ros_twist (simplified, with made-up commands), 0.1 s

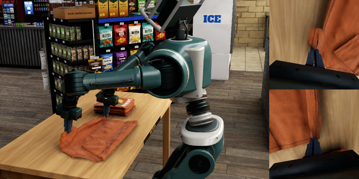R 471 -199 39, 17 1 -99, 99 -4 17, 2. L 533 110 74, 17 -1 -99, -98 6 -17, 4. Base. Camera -203 1334 688, 30 -91 -29, -95 -30 -2

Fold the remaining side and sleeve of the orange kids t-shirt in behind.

right_twist: {linear: {x: -0.031, y: 0.001, z: 0.004}, angular: {x: 0.00, y: -0.26, z: 0.00}}
right_gripper: {position: 0.000}
left_twist: {linear: {x: -0.092, y: 0.008, z: 0.042}, angular: {x: -0.02, y: -0.25, z: 0.00}}
left_gripper: {position: 0.000}
cmd_vel: {linear: {x: 0.000, y: 0.000}, angular: {z: 0.00}}
